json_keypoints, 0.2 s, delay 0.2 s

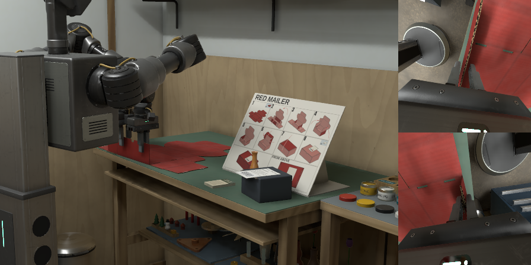R 441 27 55, 1 0 -100, -98 19 -1, 10. L 464 150 59, 0 0 -100, 98 -19 0, 21. Base. Camera -1099 -1497 530, 76 62 -19, 63 -77 0
{"right": {"points": [440.1, 27.1, 174.8, 455.4, 24.0, 54.9, 426.2, 29.7, 54.7]}, "left": {"points": [463.9, 150.2, 179.5, 484.2, 146.3, 59.5, 444.3, 154.3, 59.4]}, "base": [0.0, 0.0, 0.000]}

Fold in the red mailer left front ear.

{"right": {"points": [440.1, 26.9, 174.6, 450.2, 25.0, 54.6, 430.6, 28.7, 54.5]}, "left": {"points": [465.1, 228.5, 219.8, 506.6, 220.8, 99.9, 424.1, 236.4, 99.7]}}
